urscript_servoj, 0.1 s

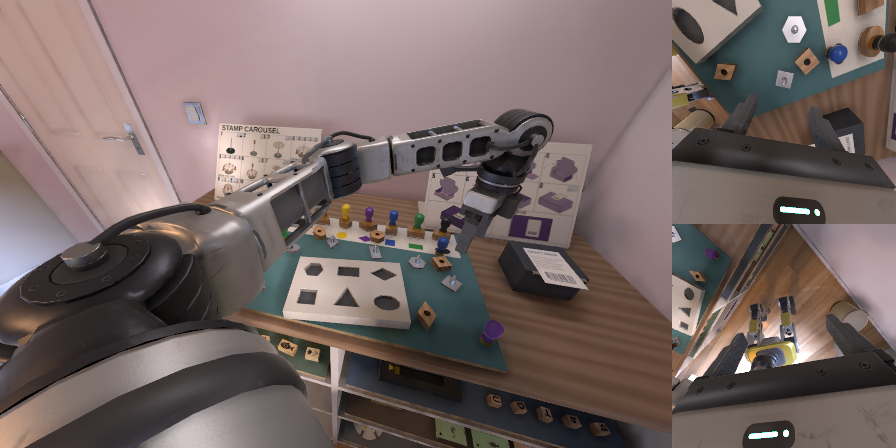R joints 155 40 -109 104 -38 103 -118, 301 -160 394, 0 0 -100, 0 -100 0, 110. L joints 89 27 -77 71 -95 102 -47, 543 163 153, 0 0 -100, 100 0 0, 70. Torso joints 414. Base. Head 50 35. Camera 97 67 444, 53 63 -57, 76 -64 0
servoj([2.6980, 0.6956, -1.9076, 1.8149, -0.6585, 1.7977, -2.0643]) # right
rq_move(0) # right
servoj([1.5475, 0.4759, -1.3387, 1.2381, -1.6638, 1.7747, -0.8253]) # left
rq_move(93) # left
set_torso([0.414])
set_base([0.000, 0.000, 0.0000])
set_head([0.8707, 0.6107])

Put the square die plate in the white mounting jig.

servoj([1.4931, 0.4851, -1.3583, 1.2543, -1.6919, 1.7179, -0.8227]) # left
rq_move(181) # left
